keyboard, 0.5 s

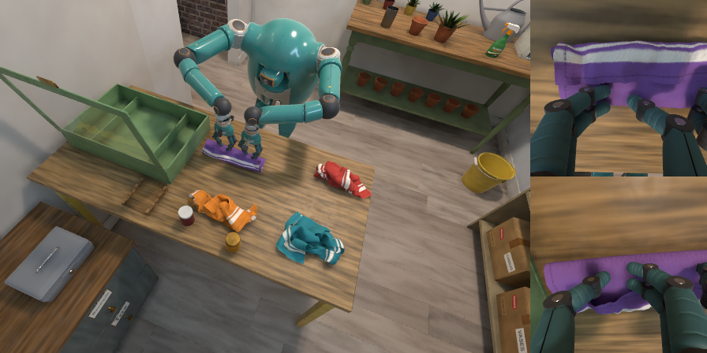R -99 982 864, 1 100 1, 93 -1 -36, 20, tips 0 -19 145, 12 18 146, -12 17 147. L 20 982 823, -1 100 0, -94 0 35, 20, tips 0 19 145, 12 -18 146, -12 -18 146. Base. Camera 1021, 8 81 58, 100 -9 0

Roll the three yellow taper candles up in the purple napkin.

R> a9 f1 s24 L> a9 s24
